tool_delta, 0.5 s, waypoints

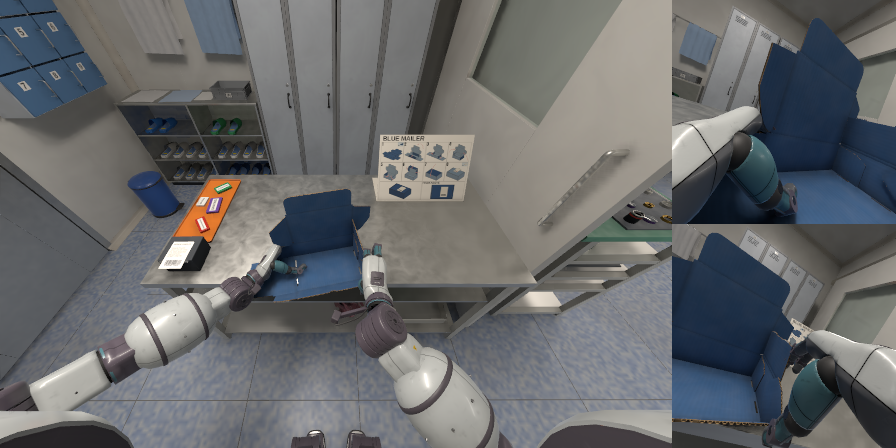R 98 628 372, 2 84 54, 18 -54 82, 98, tips 22 -3 153, 34 113 156, 6 119 154. L -126 697 475, 85 44 29, 10 41 -91, 61, tips 20 -21 149, 29 -103 154, 6 -100 155. Base. Head 0 48. Camera 1533, 0 74 67, 100 0 0

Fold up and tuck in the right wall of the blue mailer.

R483507509504503485499t500501500i510502499m500501500 L492517520499504501509t488516499i503513501m499500499 B500500500 E500500
